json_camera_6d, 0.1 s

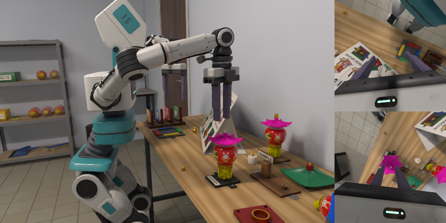R 187 16 851, 4 98 21, 79 -16 58, 38. L 39 -77 1270, 4 97 22, -73 -12 68, 110. Base. Camera 443, -4 -98 -22
{"right": {"position": [0.187, 0.016, 0.851], "rotation": [-0.605, -0.142, 0.783, 0.795, -0.162, 0.585], "gripper": 0.038}, "left": {"position": [0.039, -0.077, 1.270], "rotation": [-0.686, 0.188, -0.703, -0.726, -0.119, 0.677], "gripper": 0.110}, "base": [0.000, 0.000, 0.000]}

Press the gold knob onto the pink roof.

{"right": {"position": [0.159, 0.020, 0.871], "rotation": [-0.605, -0.144, 0.783, 0.795, -0.160, 0.585], "gripper": 0.035}, "left": {"position": [0.038, -0.077, 1.270], "rotation": [-0.686, 0.189, -0.703, -0.726, -0.119, 0.677], "gripper": 0.110}, "base": [0.000, 0.000, 0.000]}
